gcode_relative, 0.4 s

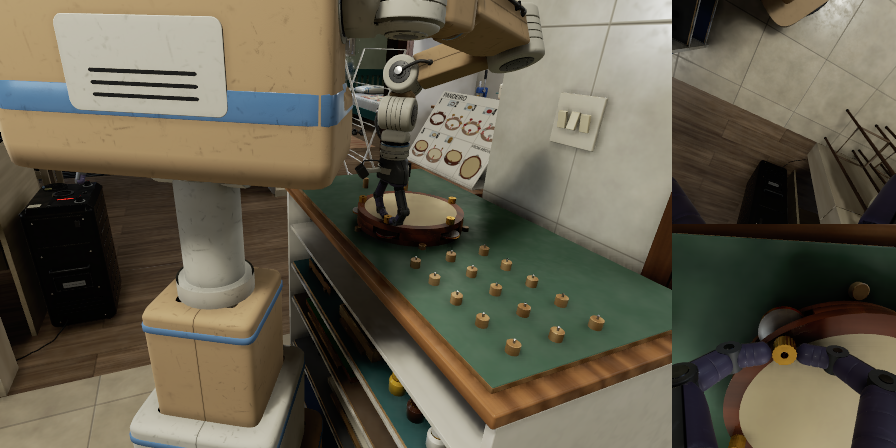R 288 -278 937, 0 0 -100, 86 52 0, 18, tips 0 -18 130, 0 17 131. L 266 321 1004, 0 0 -100, -87 49 0, 126, tips 0 101 126, 0 -101 129. Base. Camera -556 -279 1290, 91 13 -40, 15 -99 3

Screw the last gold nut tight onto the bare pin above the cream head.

T1 G91 G1 X0.0 Y0.3 Z0.6 A0.0 B0.0 C47.2 S22.5
T1 M100 (index) 0.0 1.5 0.1
T2 G91 G1 X0.1 Y-0.4 Z0.1
